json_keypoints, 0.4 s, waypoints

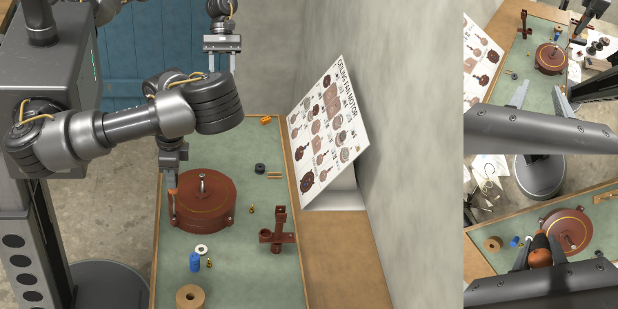R 329 -94 215, 1 0 -100, 7 100 0, 33. L 462 244 289, 1 -71 -71, -100 -1 0, 46. Base. Camera 405 -1148 1294, 5 73 -69, 100 -4 4
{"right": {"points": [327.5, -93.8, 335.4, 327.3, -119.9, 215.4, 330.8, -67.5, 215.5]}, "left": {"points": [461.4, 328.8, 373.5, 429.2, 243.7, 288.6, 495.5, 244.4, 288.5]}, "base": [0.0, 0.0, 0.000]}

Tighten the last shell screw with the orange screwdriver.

{"right": {"points": [327.0, -93.8, 332.0, 327.8, -103.9, 212.0, 329.2, -83.5, 212.0]}, "left": {"points": [462.0, 328.1, 374.3, 429.3, 243.2, 289.4, 495.5, 243.6, 289.3]}, "base": [0.0, 0.0, 0.001]}
